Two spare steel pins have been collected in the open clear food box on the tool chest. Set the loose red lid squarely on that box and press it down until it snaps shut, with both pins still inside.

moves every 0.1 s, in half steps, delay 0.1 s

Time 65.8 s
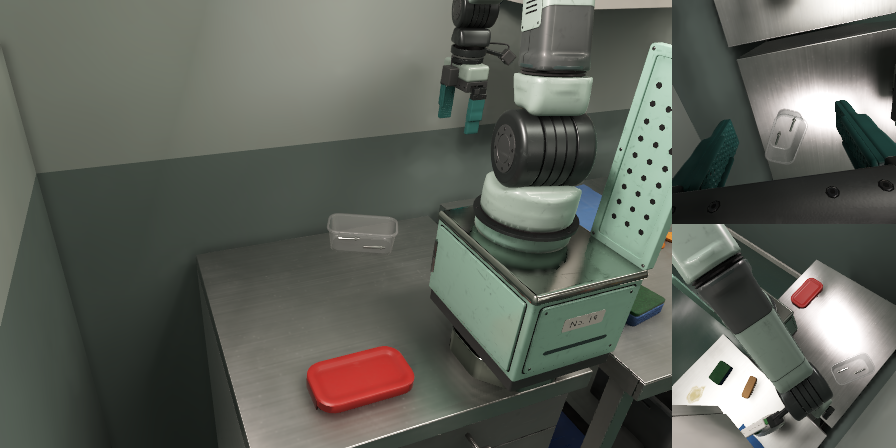C529 R567590525500600500535500406094e574479463

hold
R491504486500496500500
R479508465500488500500
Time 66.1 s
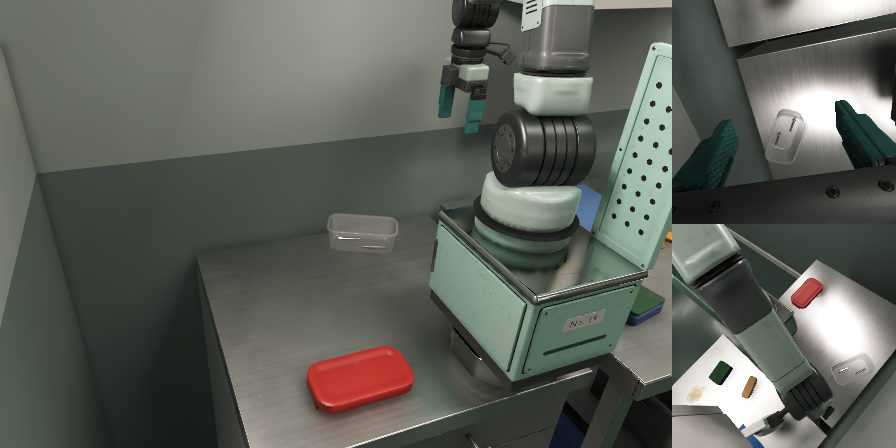C529 R566591524500600500536500407094e574479462

R460514442500474500500
R441520424500460500500
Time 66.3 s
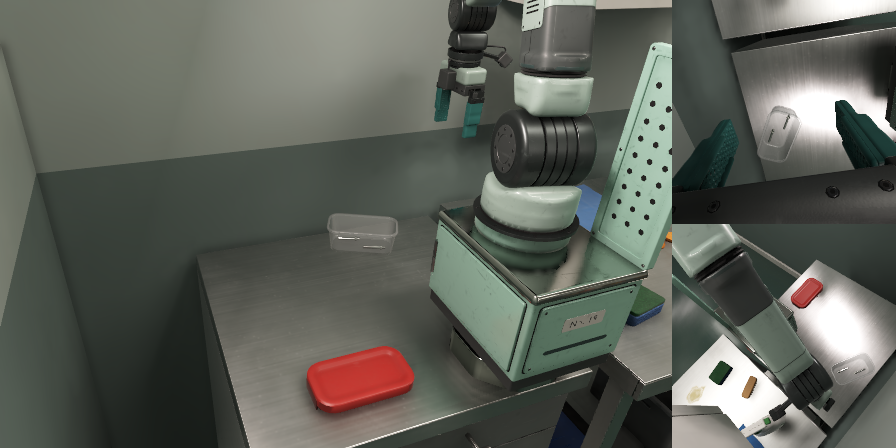C529 R562592518500600500544500410094e574478459

R421526428500450500500
R404528442500442500500
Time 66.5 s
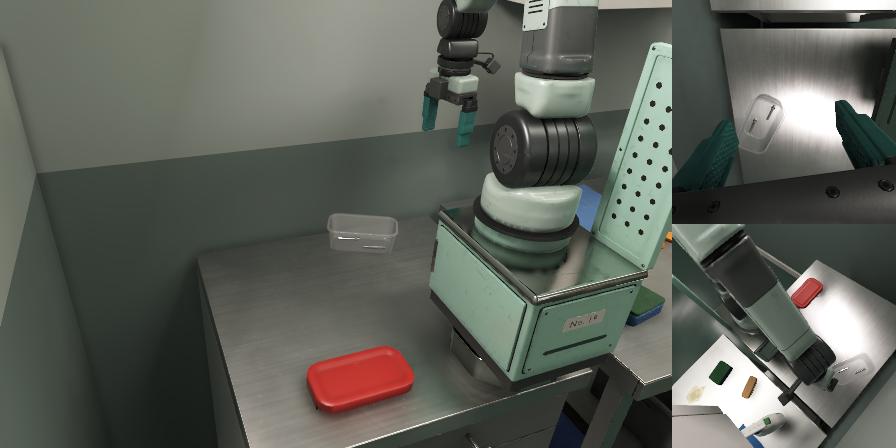C529 R554595510500600500560500420094e572478456

R395528447500436500500
R397526443498432501500
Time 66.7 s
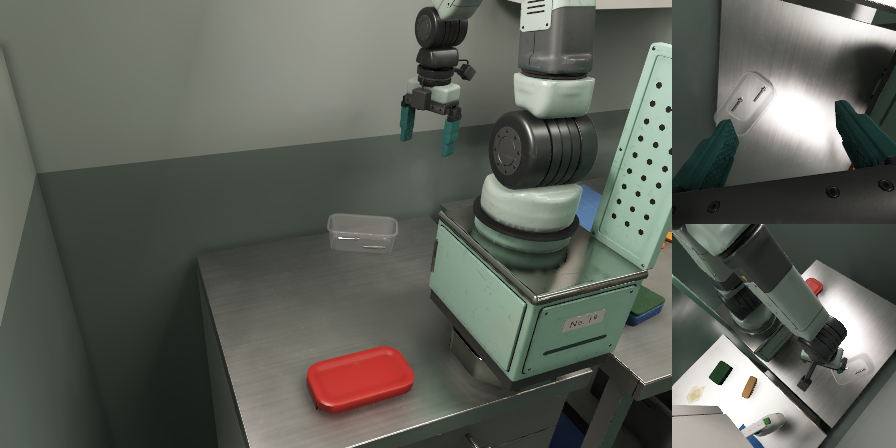C529 R545597506500600500573500432094e571478456

R401524434498428501500
R406524425500424500500
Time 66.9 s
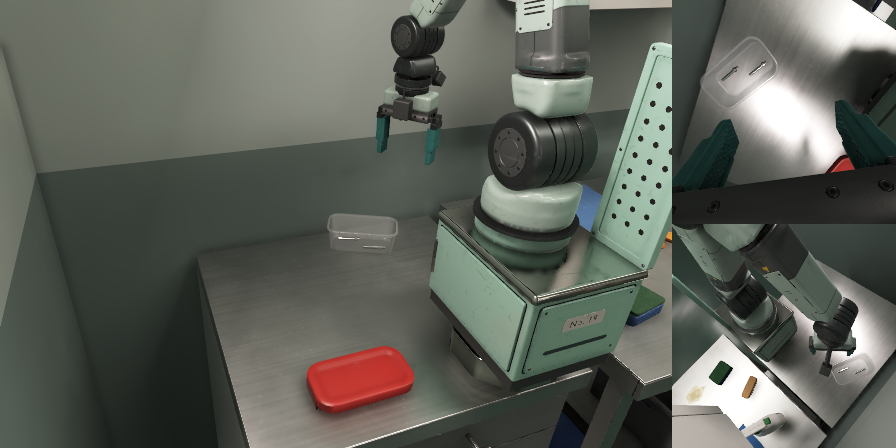C529 R532601498500600500591500459094e566479458

R414524419500420500500
R422524414498420501500
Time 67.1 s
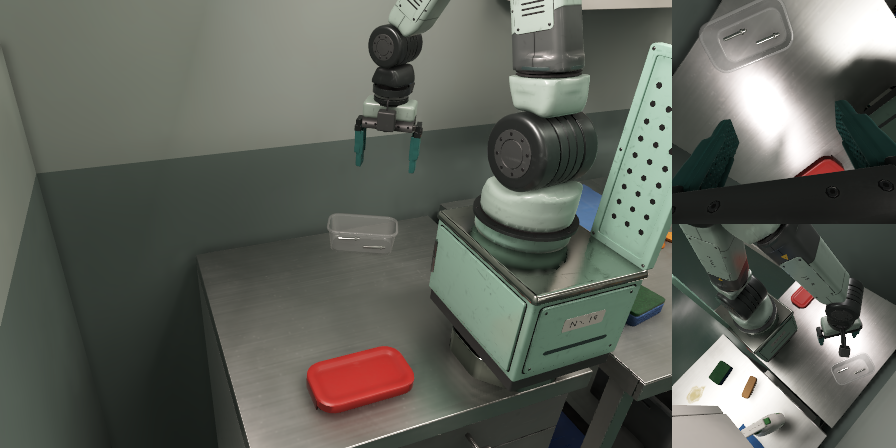C529 R522603489501600500599499488094e562480459

R430524407498420501500
R441524401498420501500
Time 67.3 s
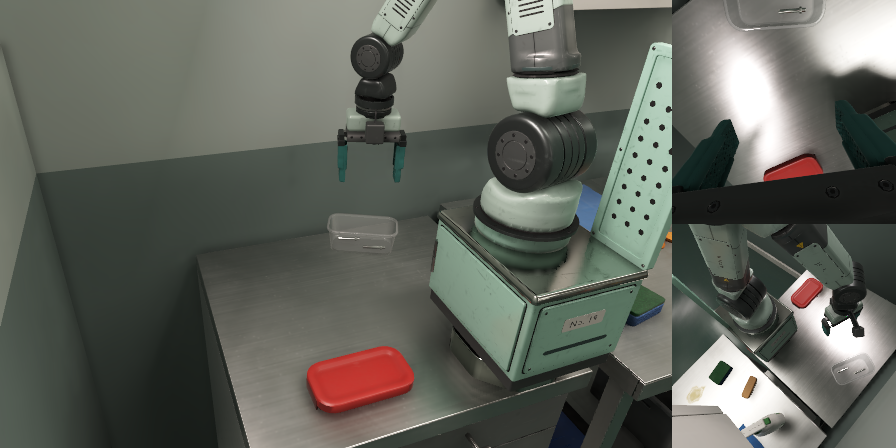C529 R514606479501600500598499519094e557481460

R451524400498420501500e463510505
R457524395498420501500e459514503
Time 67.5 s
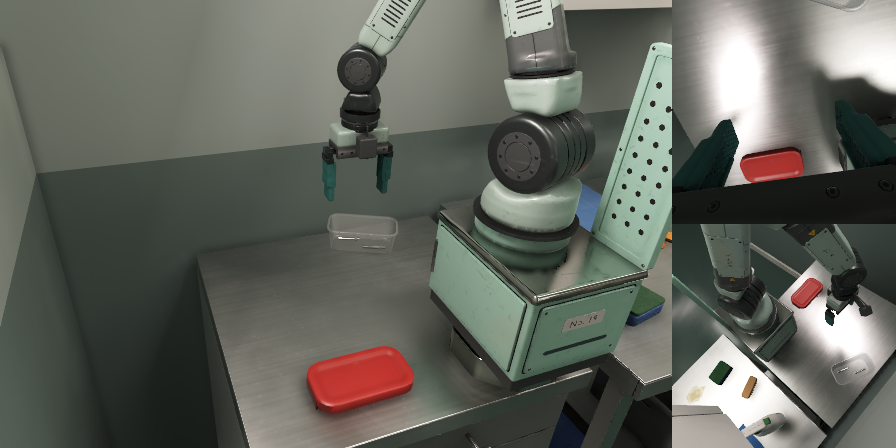C529 R509608468501600500588499547094e553482460

R464528392498420501500
R473530387500420500500
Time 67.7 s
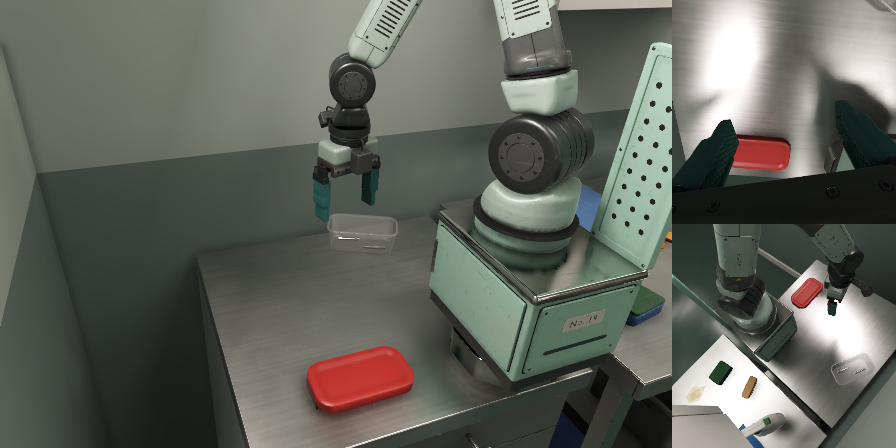C529 R504611456500600500570500572094e547484460

R486534387500424500500
R494540387498426501500
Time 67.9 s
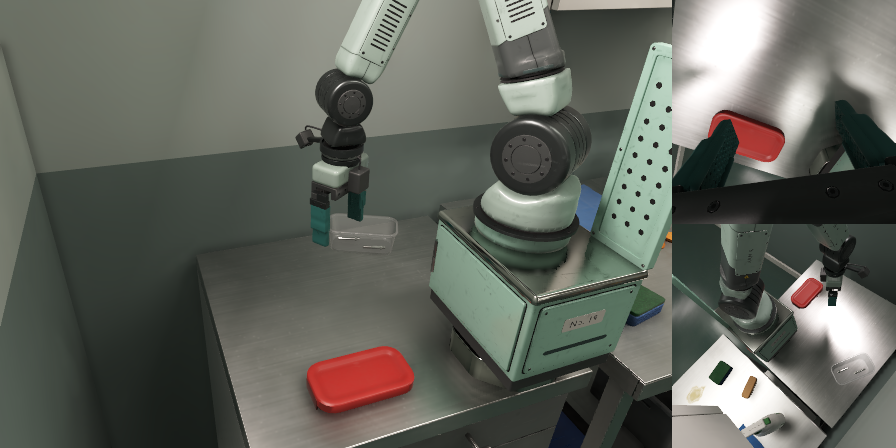C529 R502615444501600501546499589094e541486457

R504546390498430501500
R511552392498434501500
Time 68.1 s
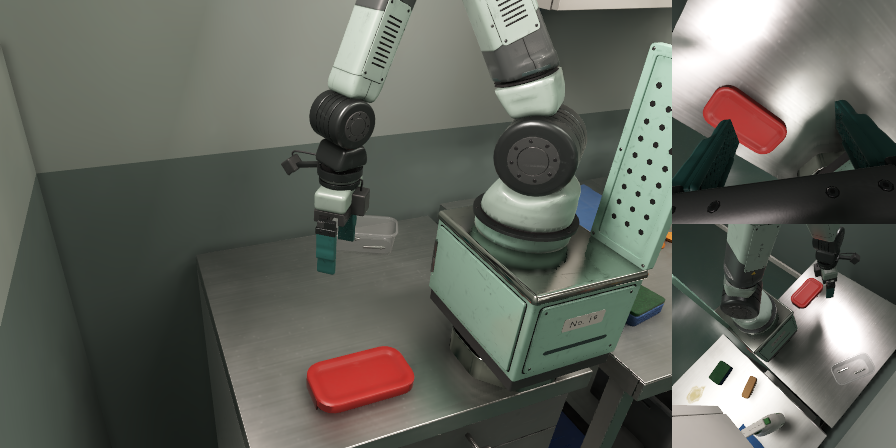C529 R503620432500600500520500598094e533488452

R504558395500438500500
R487562404500444500500
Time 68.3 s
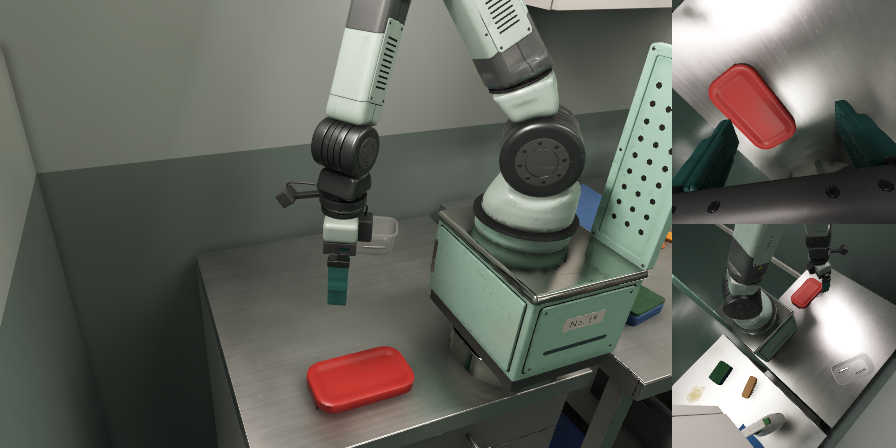C529 R503626420500600501497499600094e525493445

R476558418500454500500
R471548438498468501500
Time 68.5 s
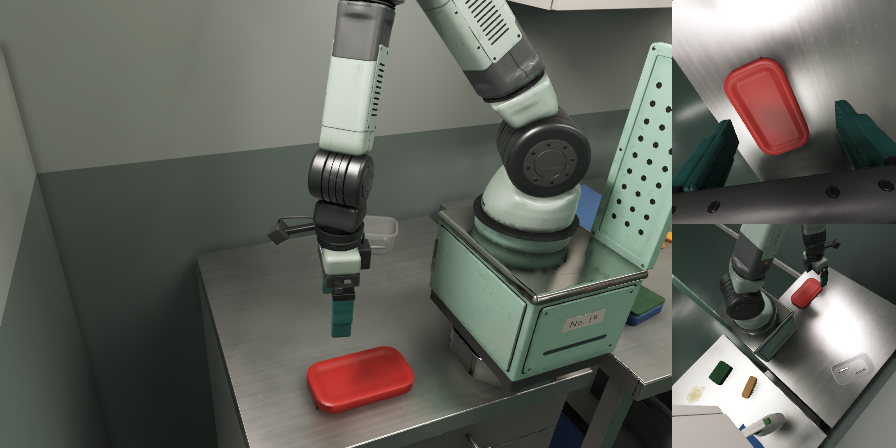C529 R501633411500600501478499598094e517499437

R477534460498482501500
R484522474500488500500
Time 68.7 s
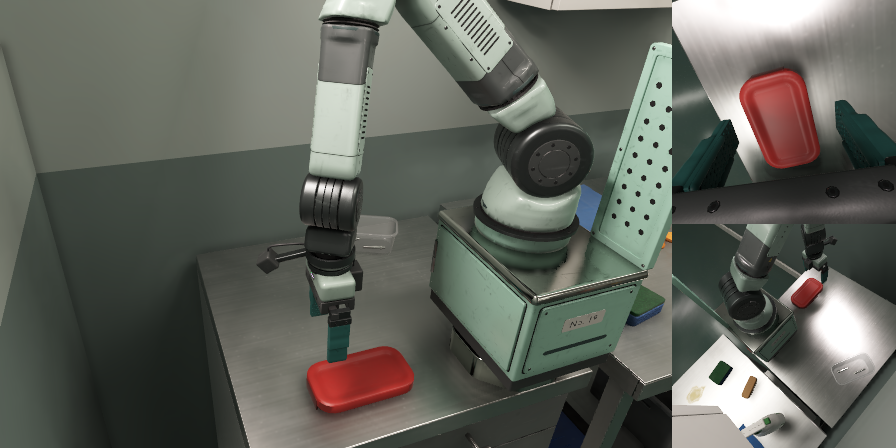C529 R498637406500600500471500596094e512503434

R491512486500494500500
hold
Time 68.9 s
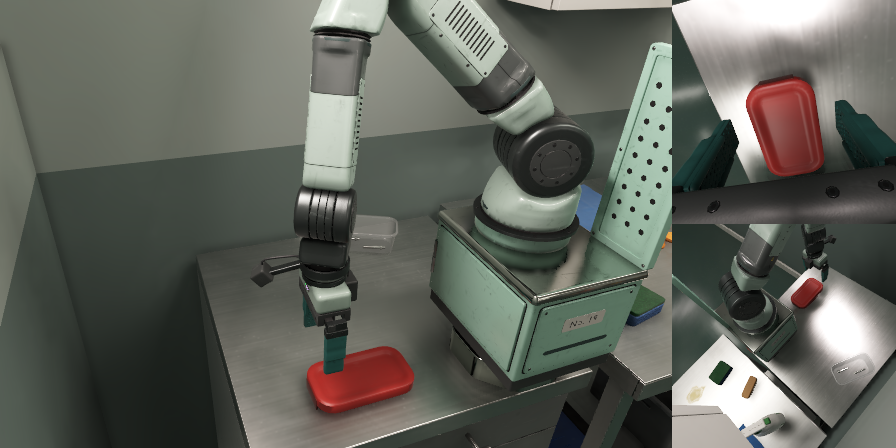C529 R497638405500600501468500595094e511505433

hold
hold
hold
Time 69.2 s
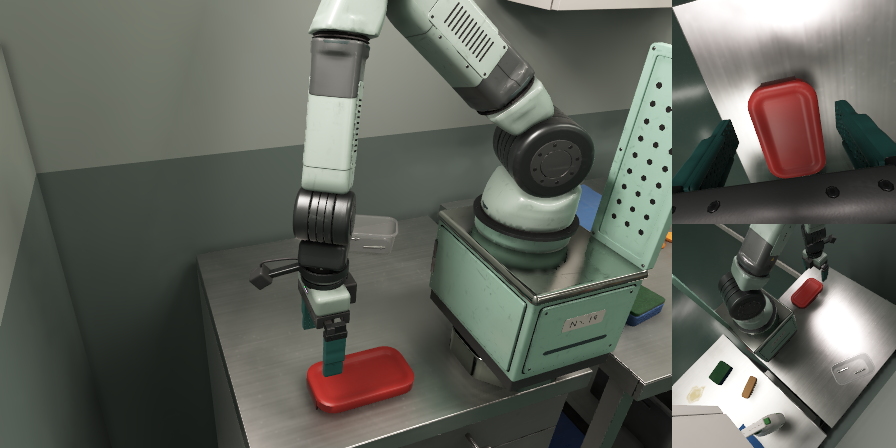C529 R497639404500600500468500595094e511505433

R489512493500500500489
R478528487500498500500
R476544486
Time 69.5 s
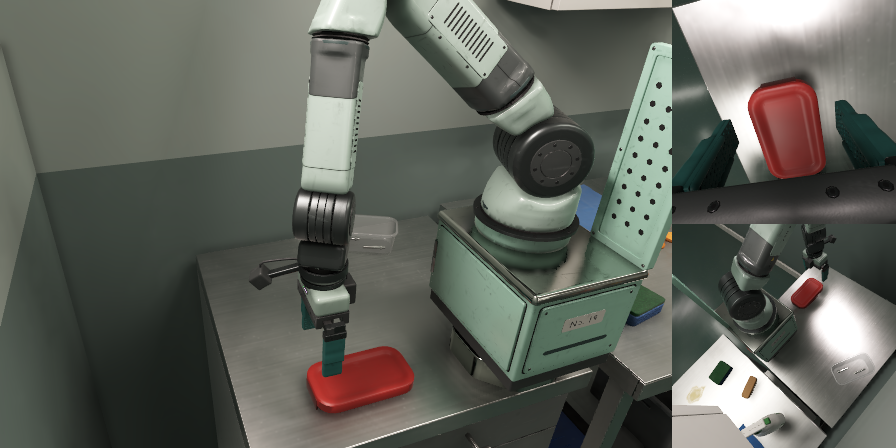C529 R495640403500600500468500595094e508507432

R480552488500496500500
R485558492
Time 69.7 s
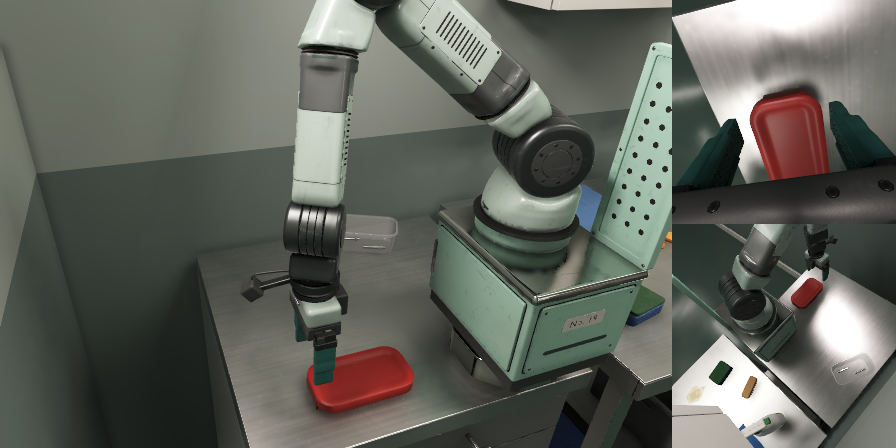C529 R493646402500600500467500594083e504512429

R492560494
R497550497
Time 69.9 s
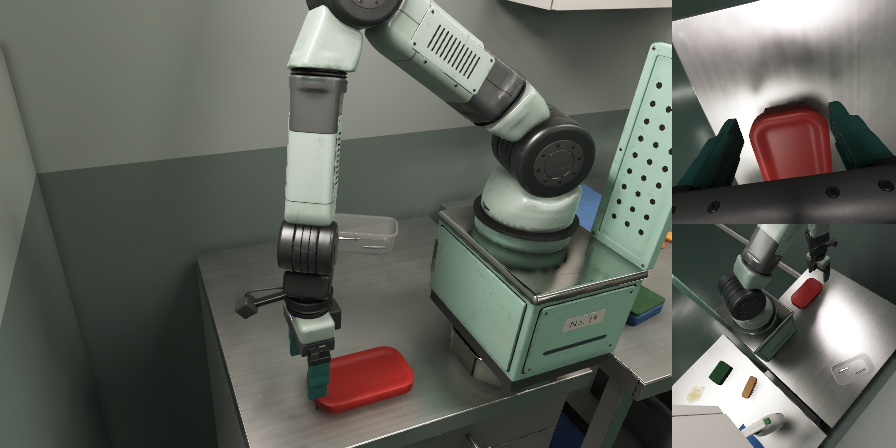C529 R491652401500600500466500594083e502517425

R499538498
R497524500
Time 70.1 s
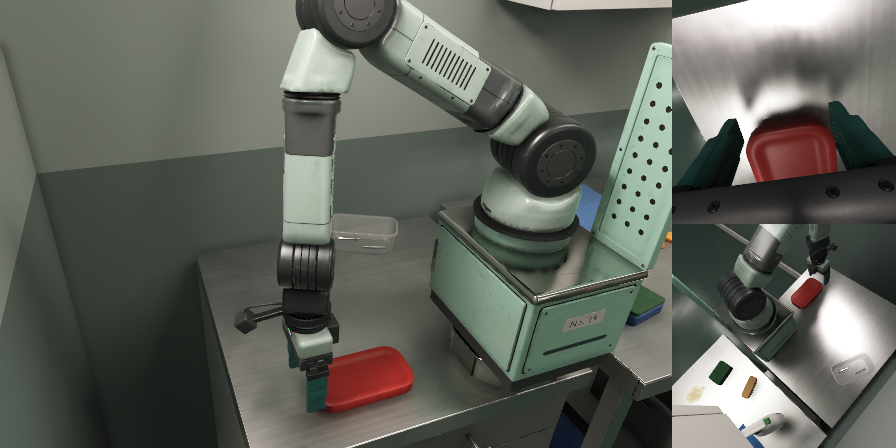C529 R491656401500600500466500594083e501519422

R500514500
hold
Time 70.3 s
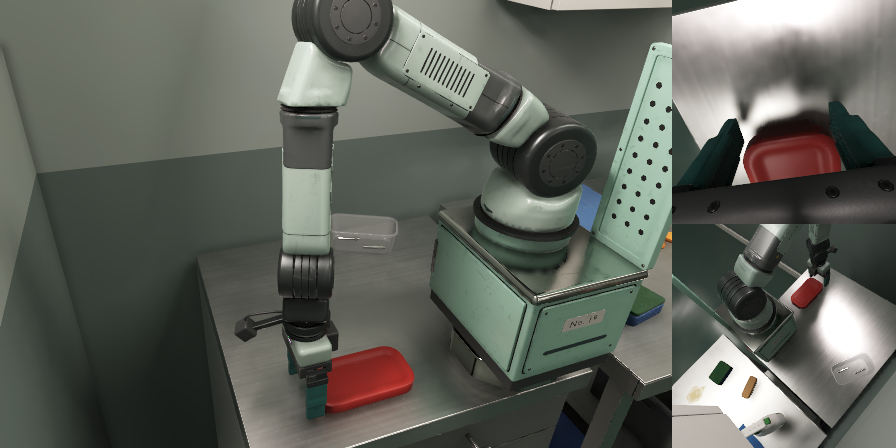C529 R491660401500600500466500594083e500522419

hold
R500500500500498500500
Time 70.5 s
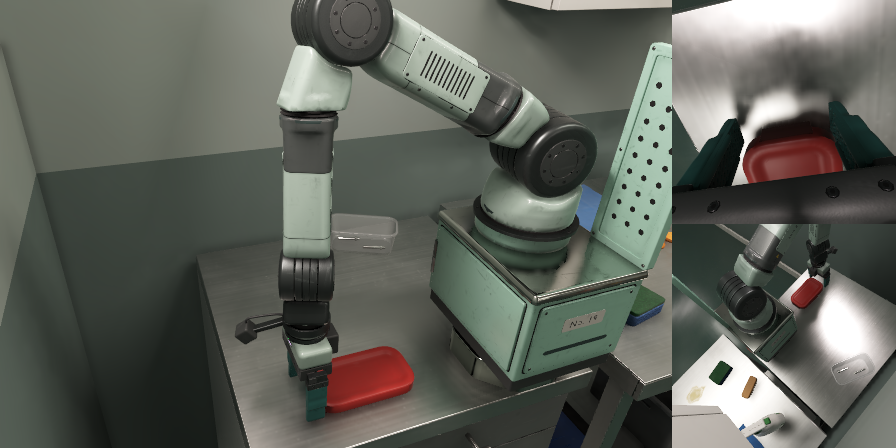C529 R491660401500600500466500594083e500522419

hold
hold
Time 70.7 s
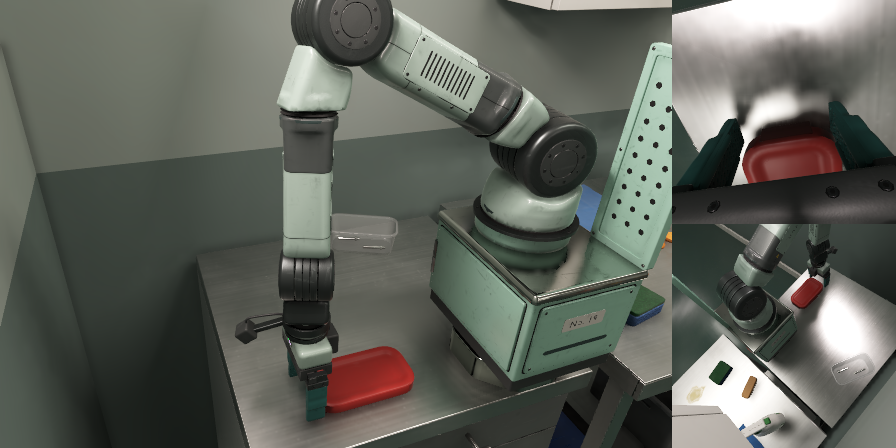C529 R491660401500600500465500594083e500522419

R498500501500500500460
R498500501500500500460
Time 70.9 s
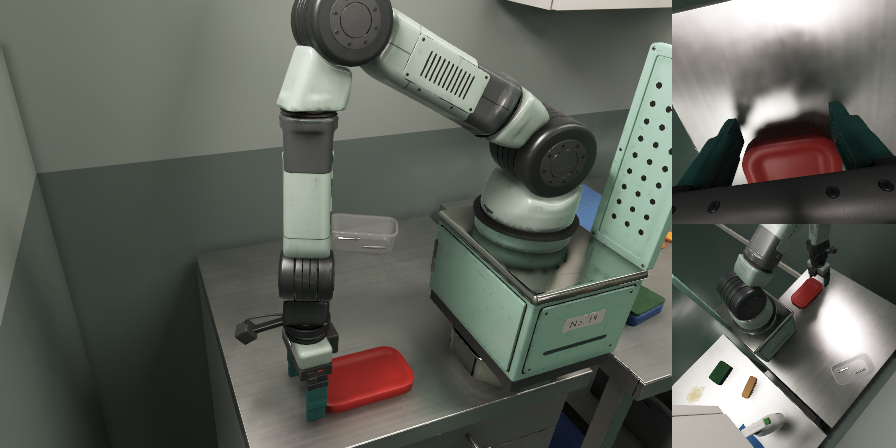C529 R491660401500600500465500594083e500522419

R501500502500500500460
hold
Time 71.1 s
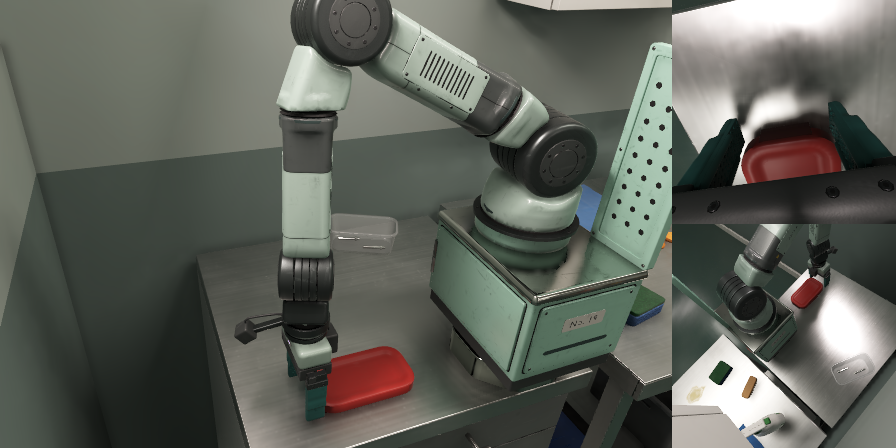C529 R491660401500600500465500594068e500522419

R500500500500500500460
R499500498500500500460
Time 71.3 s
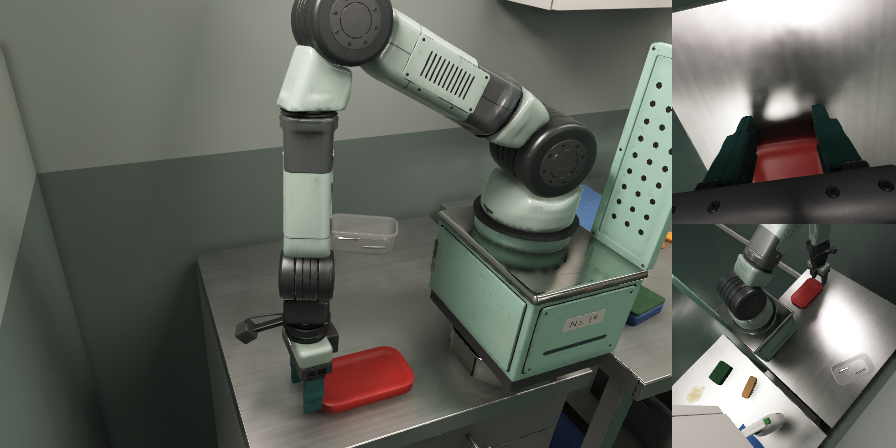C529 R491660401500600500465500594050e500522419

R500500500500500500490
R500500500500500500490
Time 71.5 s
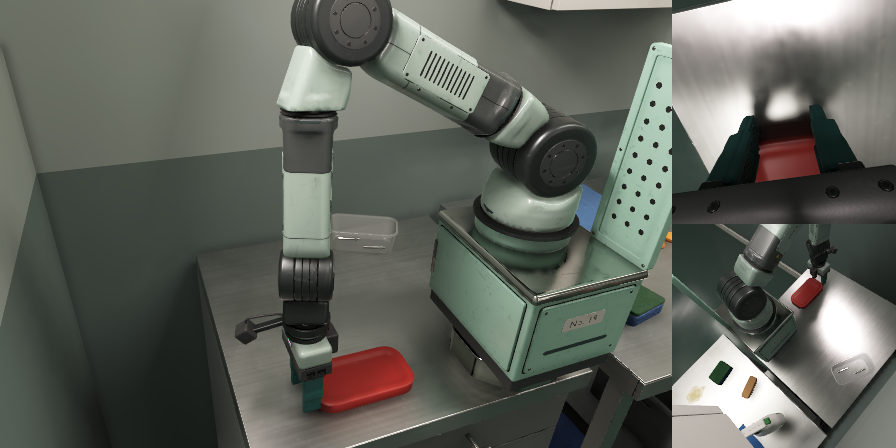C529 R491660401500600500465500594049e500522419

R500496500500500500490
R503480503
R503460510500502500500
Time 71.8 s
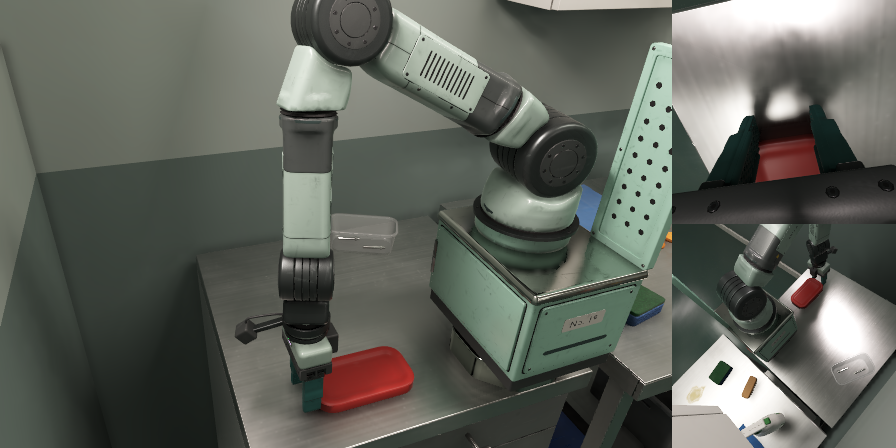C529 R491659401500600500465500594049e500521420

R510442528500504500500
R518434550500510500500
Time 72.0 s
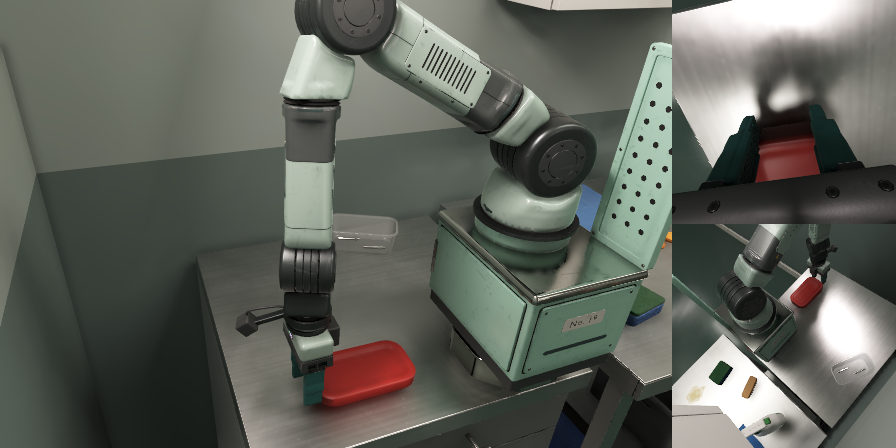C529 R492654403500600500466500594049e503515425

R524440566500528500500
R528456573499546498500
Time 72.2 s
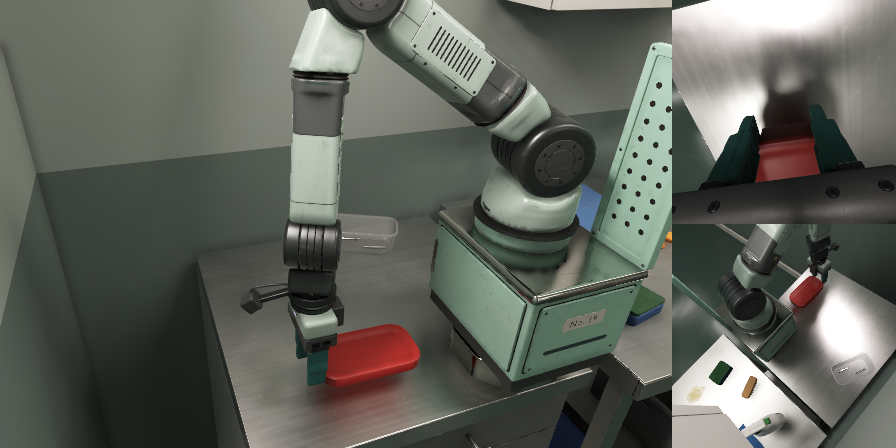C529 R494647409499600500471500596049e507509431

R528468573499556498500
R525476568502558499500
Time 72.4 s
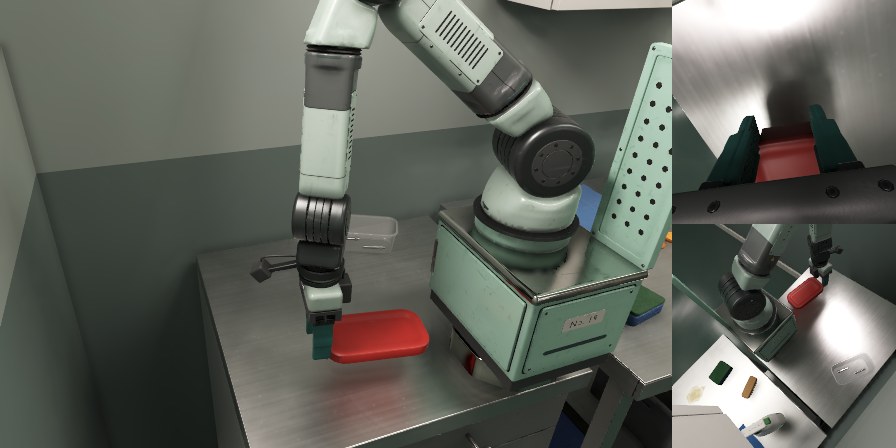C529 R497642417500600499491500600049e511504435

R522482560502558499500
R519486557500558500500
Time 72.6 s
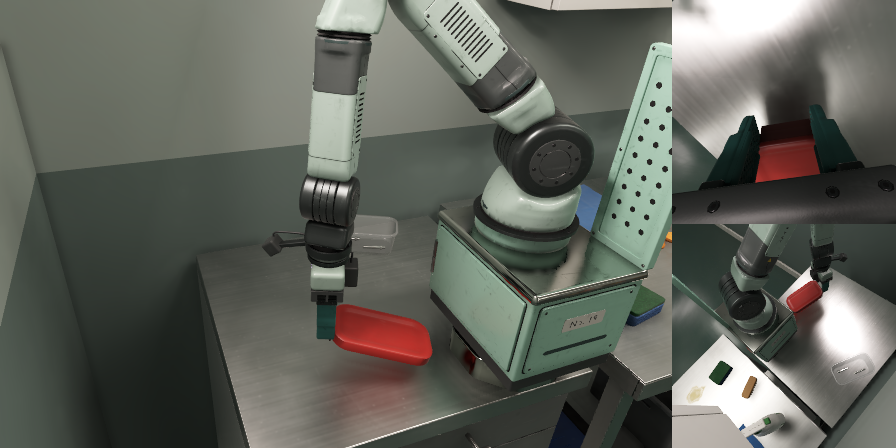C529 R499640423500600500507500600049e513502436

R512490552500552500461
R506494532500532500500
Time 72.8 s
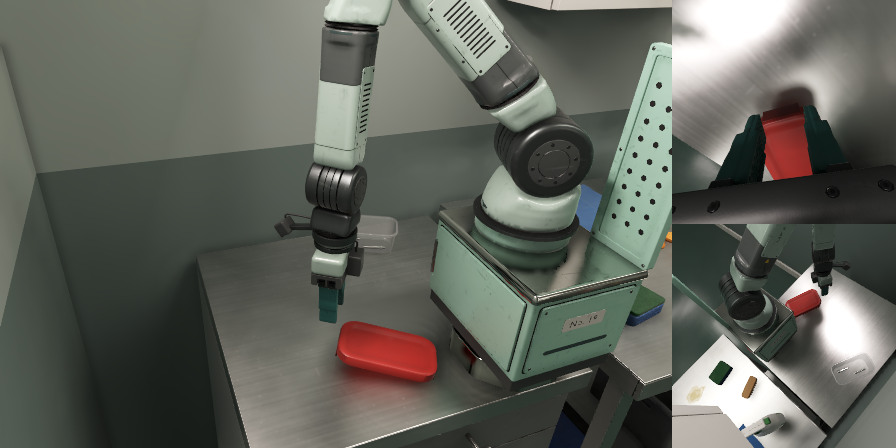C529 R502639430500600500534500594039e516499440

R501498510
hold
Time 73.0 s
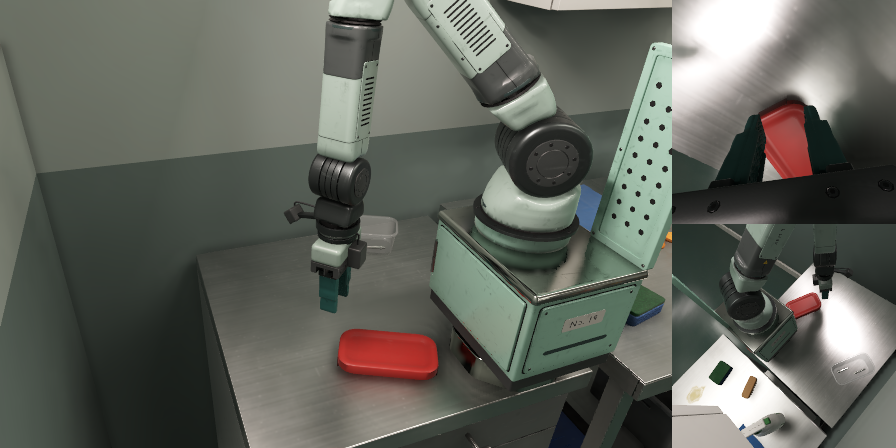C529 R502638433500600499543501590029e516499441

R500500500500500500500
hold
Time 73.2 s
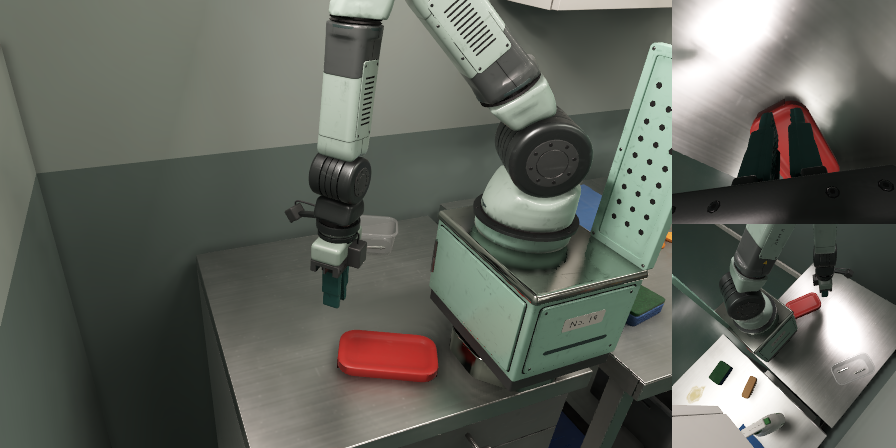C529 R502638433500600500543501590000e516499441

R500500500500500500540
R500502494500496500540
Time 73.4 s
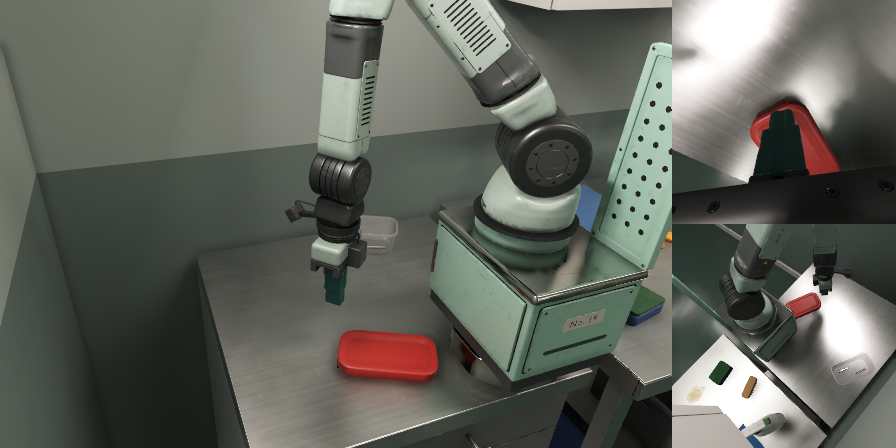C529 R502638433500600499543501590000e516499441

R500506484500492500540
R501514476500486500540
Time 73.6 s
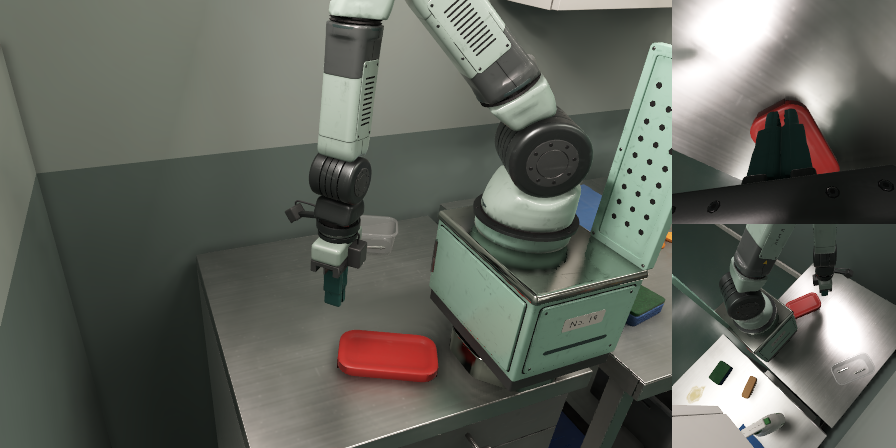C529 R502638432500600499541501591019e516500439

R501522473500478500540
R501530476500472500540
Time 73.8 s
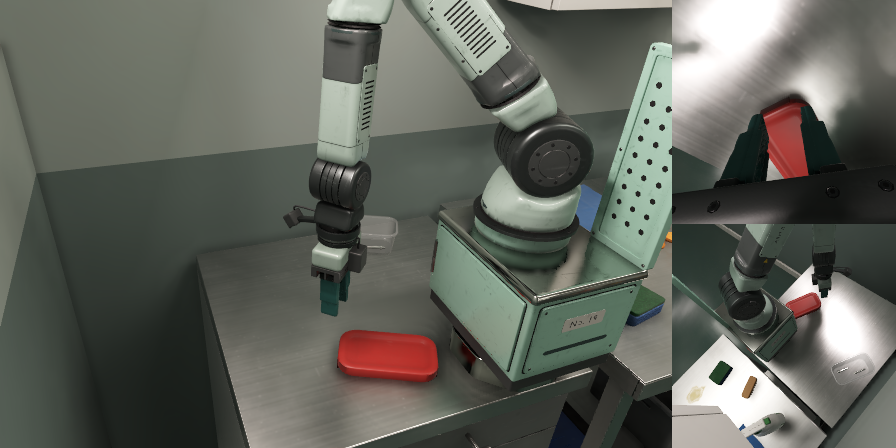C529 R502639430500600499537501593041e515500437

R499536483502470499528
R500540487502472499500
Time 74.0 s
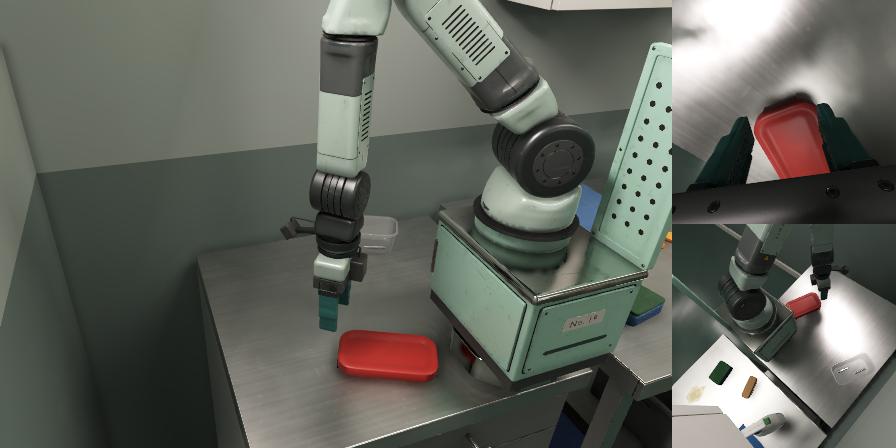C529 R502644427500600500525500597077e511505428

R501540492500480500500
R500542494501488502500
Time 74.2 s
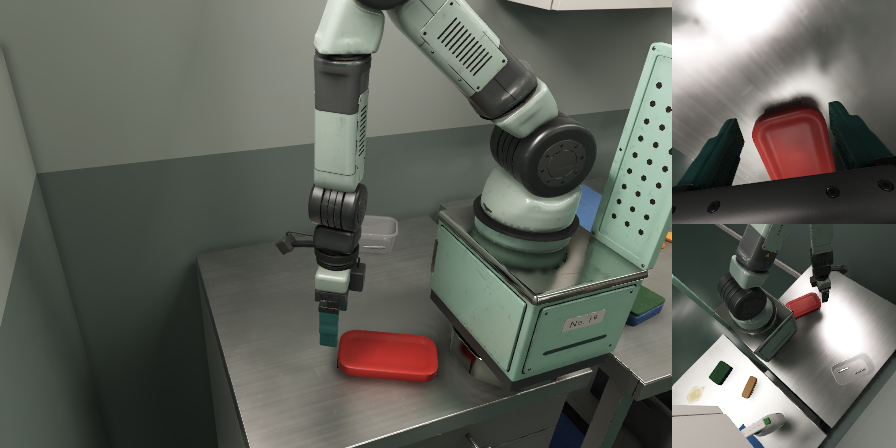C529 R502648426501600500515500599083e509509421

R499542498
R497538500
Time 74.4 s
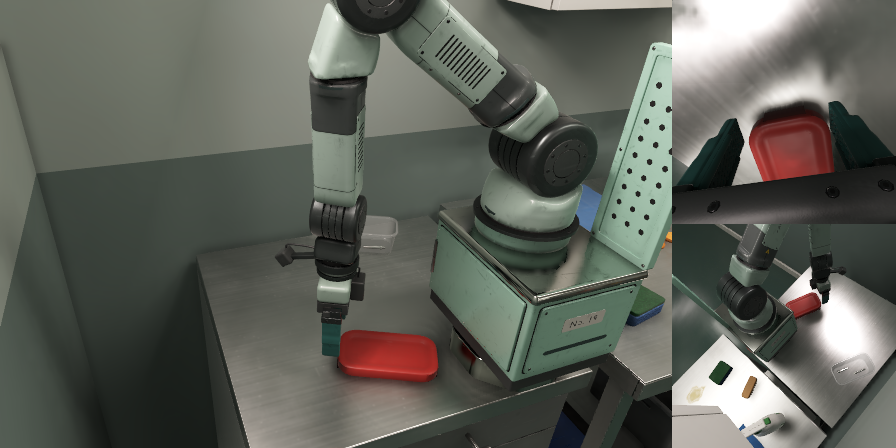C529 R502652425500600500512500599083e508512416

R500532500498500501500
R500524500
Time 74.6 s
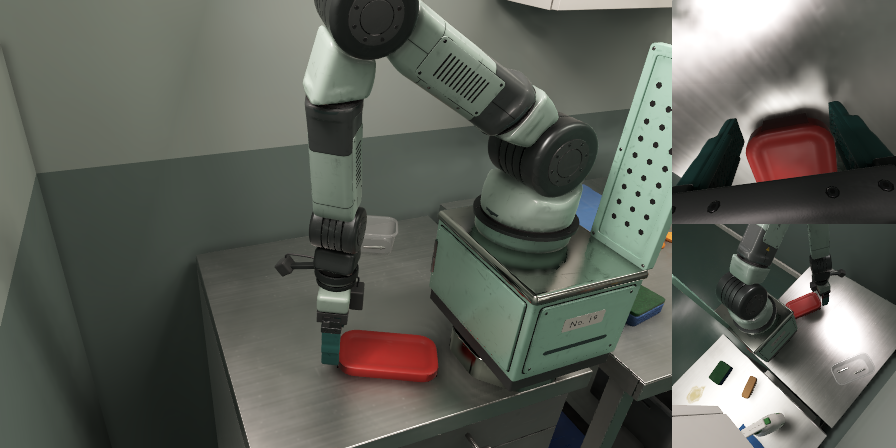C529 R502657425500600500512500599083e505519409

R500516500
R500508500
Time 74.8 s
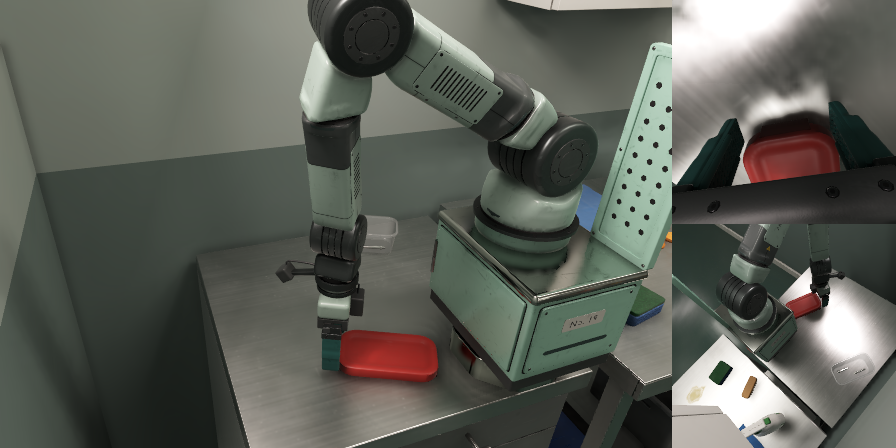C529 R502659425500600500512500599083e504521407

R500504500
hold
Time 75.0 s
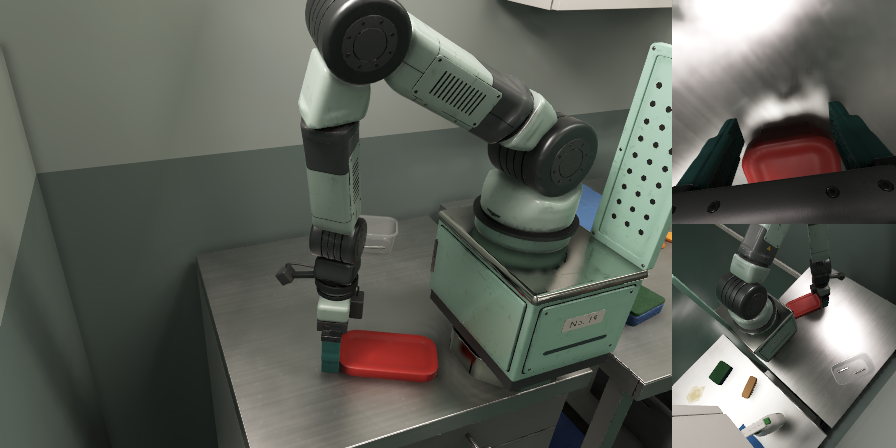C529 R502660425500600500512500599083e504522407

hold
R500500500500500500460
R500500500500500500460
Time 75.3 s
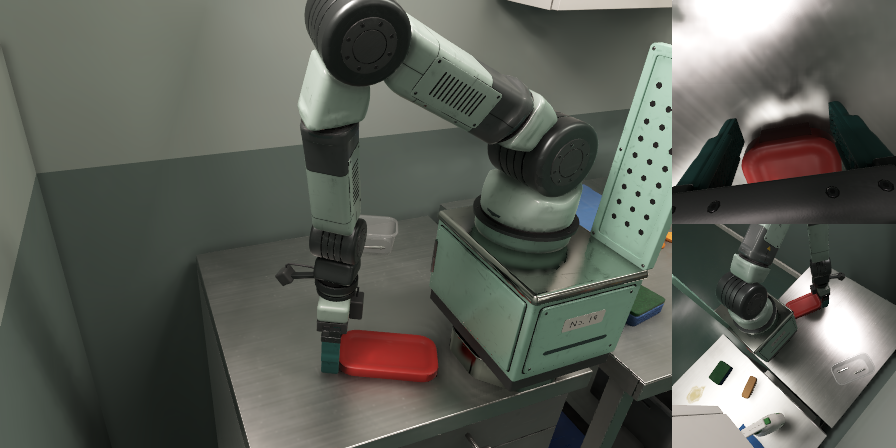C529 R502660425500600500512500599083e504522407

R500500500500500500460
R500500500500500500460
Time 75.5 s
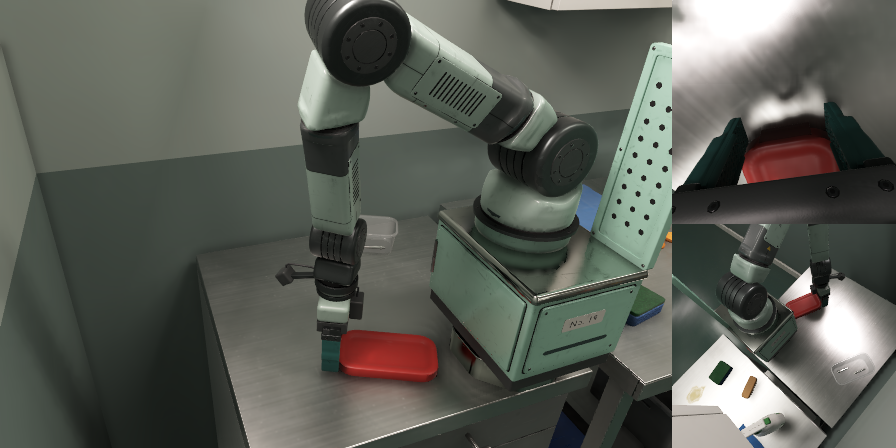C529 R502660425499600500512500599068e504522407

R500500500500500500460
R500500500500500500490
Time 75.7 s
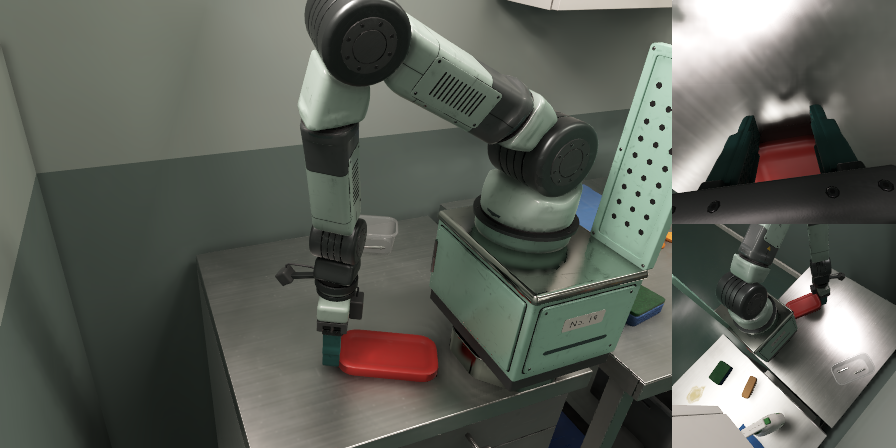C529 R502660425499600500512500599049e504522407

R500500500500500500490
R501486502500500500490
R501468504
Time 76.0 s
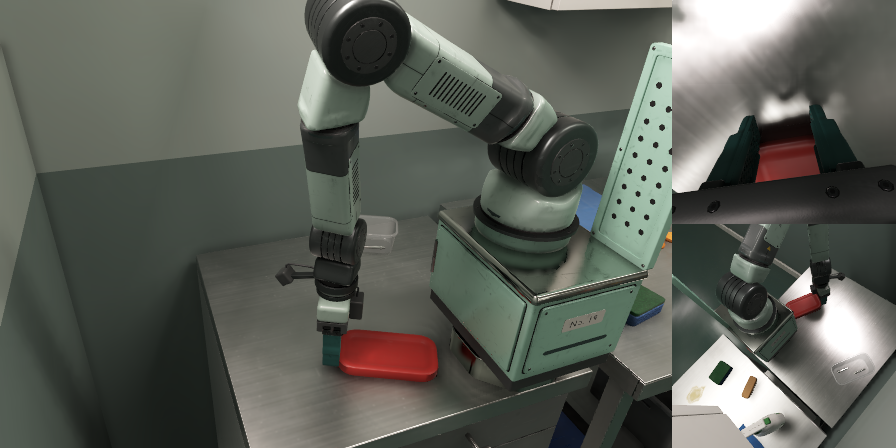C529 R502660425500600500512500599049e505521408

R501448517500504500500
R501434533502512499500
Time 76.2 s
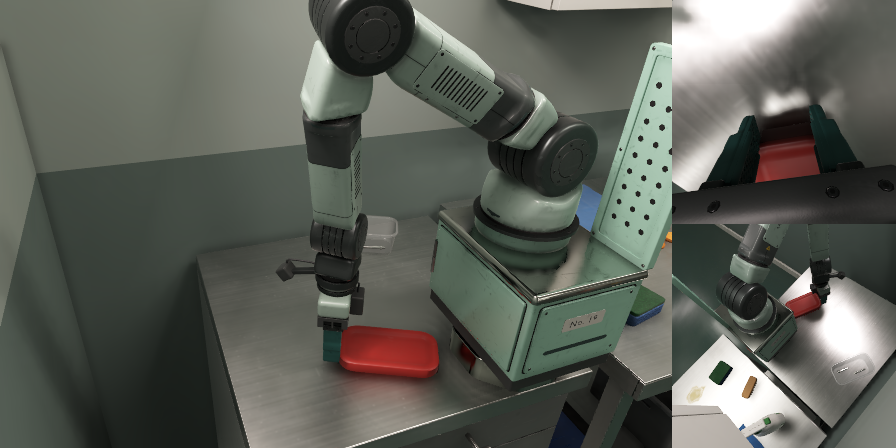C529 R502655426499600500512500599049e507515413

R501434548500528497500
R498448559499544498500
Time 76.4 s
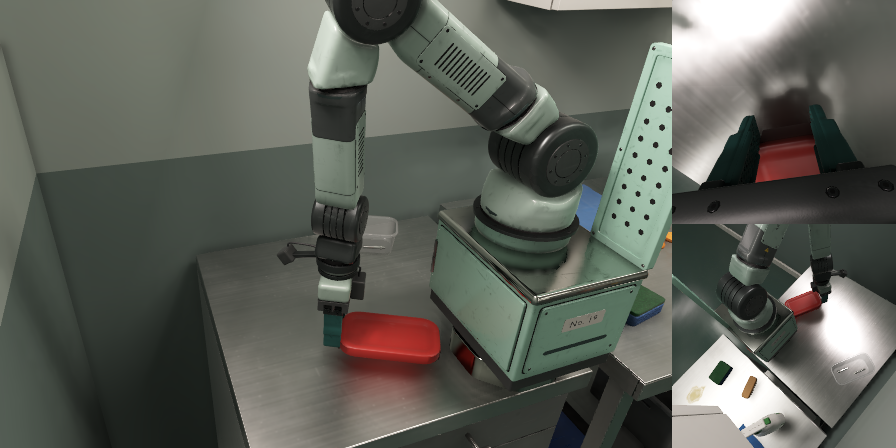C529 R502648430500600500518500598049e510506427

R496462564500554500500
R502474561500556500500
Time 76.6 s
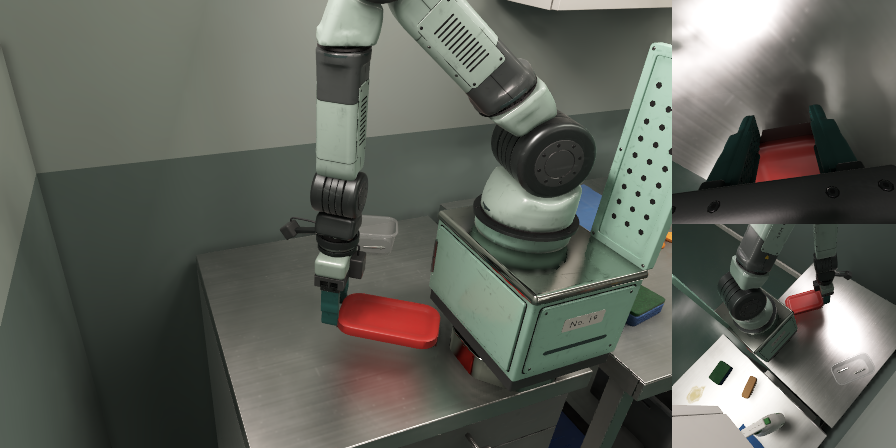C529 R502643437500600500536500593049e513502441

R505480559500558500500
R505484556500558500500
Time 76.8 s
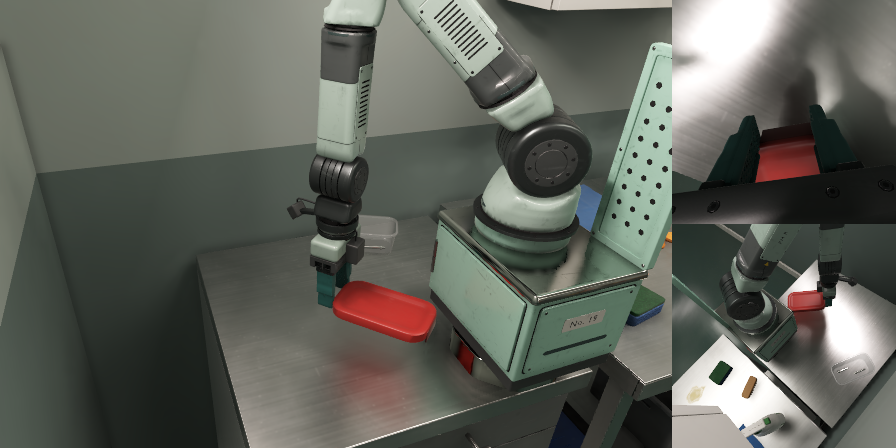C529 R502640444500600500555500583049e516500449

R507488552500556500500
R508490550500556500500
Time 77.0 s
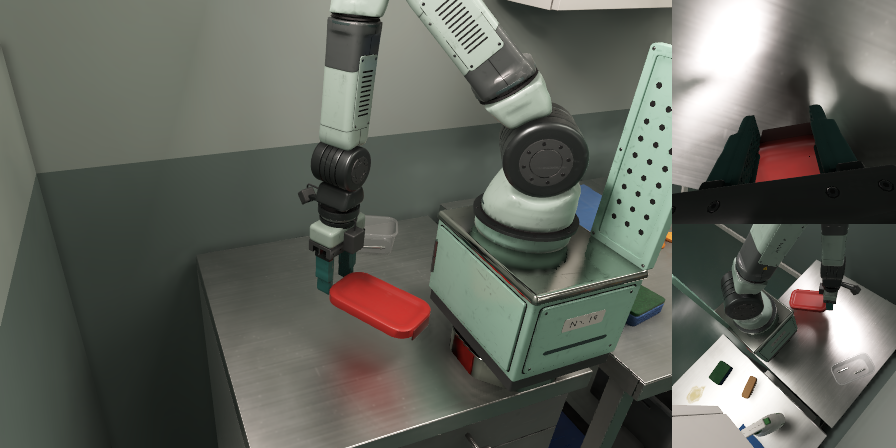C529 R503638450500600500572500569049e518499454

R509492548500556500500
R510492546500556500500
